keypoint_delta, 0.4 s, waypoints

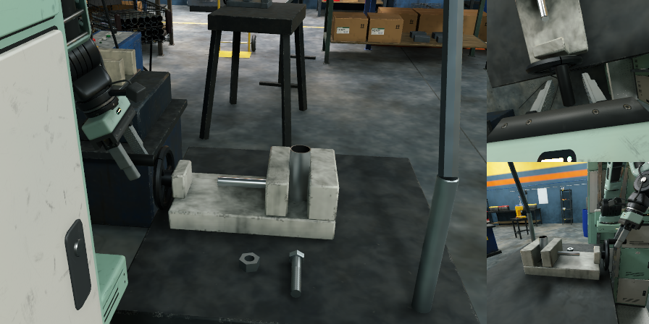R -191 419 858, 41 91 6, -10 11 -99, 54. Camera 525, 1 43 90, 100 -1 0

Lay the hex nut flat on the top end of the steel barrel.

R498494501498501499498500499
